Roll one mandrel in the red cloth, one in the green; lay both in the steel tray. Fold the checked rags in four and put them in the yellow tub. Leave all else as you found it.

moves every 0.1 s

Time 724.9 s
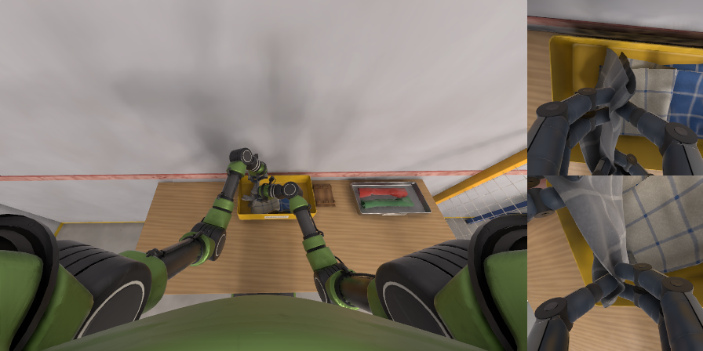C558 R493705346460590517588543480000t500494642i512508644m488507644e556655251 L493699371497599511600503502000t500508642i512492644m488492644e456648280 E500558

R484474498501496497500 L484469498501499496500
R485475499500496497500 L486471498501499496500
R488478499500497497500 L488475499
R491483498500498498500 L491480499500500497500
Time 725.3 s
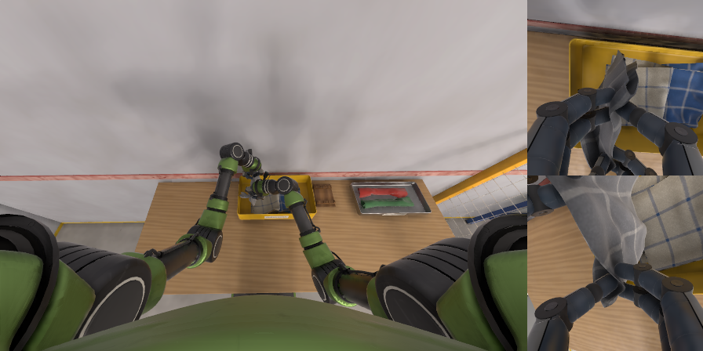C558 R488696346463591516590540484000t500494642i512508644m488507644e555655253 L488690370501599512600499502000t500508642i512492644m488492644e454648279 E500558

R494488498501499499500 L495485499
hold
hold
L500498500
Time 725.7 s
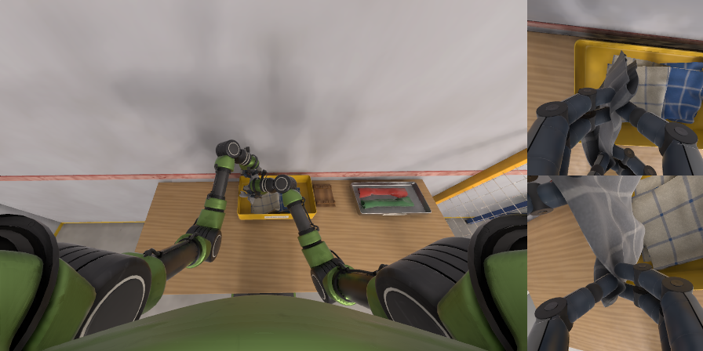C558 R487693346464592517591539485000t500494642i512508644m488507644e555655254 L487686370503599512600497502000t500508642i512492644m488492644e453648279 E500558

hold
hold
hold
hold
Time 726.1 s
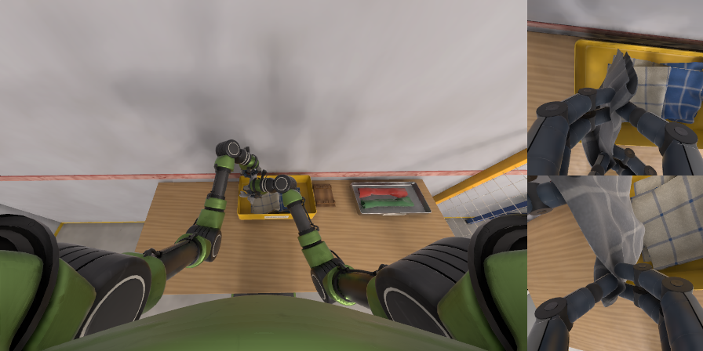C558 R487693346463592517591539485000t500494642i512508644m488507644e555655254 L486686370503599512600497502000t500508642i512492644m488492644e453648279 E500558

hold
hold
hold
hold
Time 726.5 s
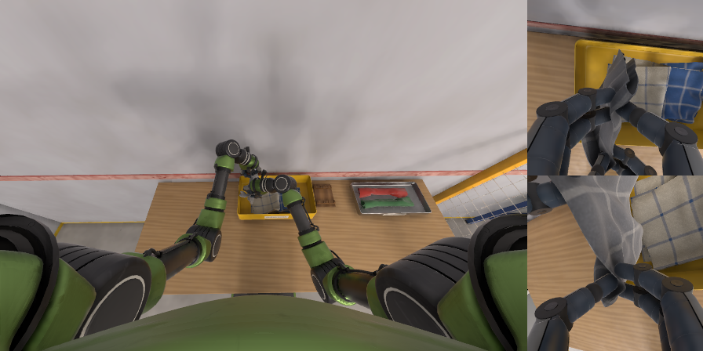C558 R487693346463592517591539485000t500494642i512508644m488507644e555655254 L486686370503599512600497502000t500508642i512492644m488492644e453648279 E500558

hold
hold
hold
hold
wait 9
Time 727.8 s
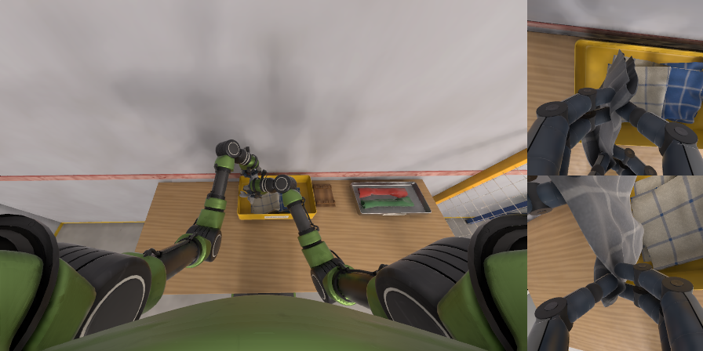C558 R487693346463592517591539485000t500494642i512508644m488507644e555655254 L486686370503599512600497502000t500508642i512492644m488492644e453648279 E500558

R500495499501497501500 L501495500
R500490498503495502500 L500490500
R498484498505491504500 L498484500501500499500
R497480498507489505500 L496480500500500498500
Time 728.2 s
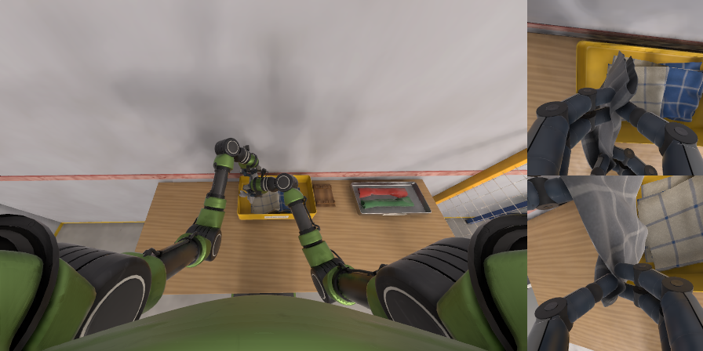C558 R486689346460590518590542493000t500494642i512508644m488507644e555655254 L486683370503599513600496502000t500508642i512492644m488492644e453648279 E500558

R494478498509487506500 L493479500500500498500
R491479498510486506500 L491480500500500498500
R488484498510486505500 L487486500500500498500
R484489498509487503500 L484490500500500497500
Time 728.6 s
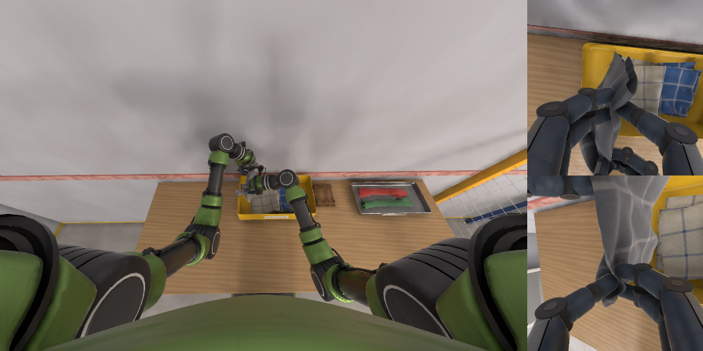C558 R483683346451585521587547513000t500494642i512508644m488507644e554654255 L483677370506599512600494502000t500508642i512492644m488492644e452648281 E500558

R479494498509488502500 L478495500500500497500
R473496498509488502500 L473497500500500497500
R466497498509489501500 L466498500500500497500
R461497498508489501500 L461498499500500497500
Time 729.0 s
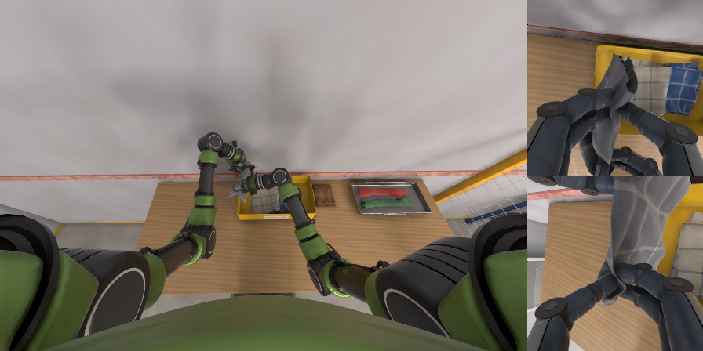C558 R473681346447581523583546530000t500494641i512508645m488507644e552654259 L473676370510599512599490502000t500508642i512492644m488492644e449648280 E500558

R458497498508490500500 L458499499500500497500
R459498497507492500500 L459499500500500497500
R465498498505494500500 L465499500
R472499498504495500500 L472499500
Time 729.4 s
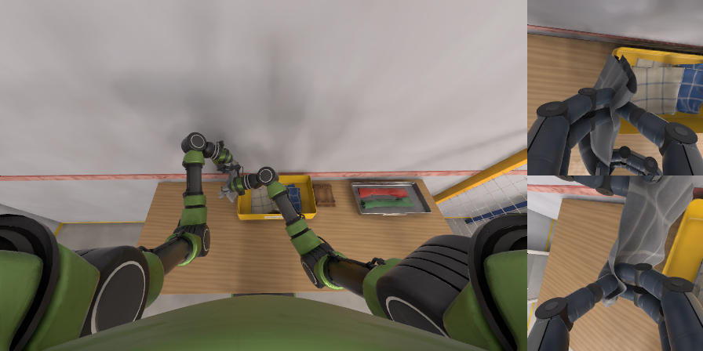C558 R461681346445580524580544540000t500495641i512508645m488507644e548653264 L460676370513598512599487502000t500508642i512492644m488492644e444648280 E500558

R483499498 L484499500
hold
L499499500
hold
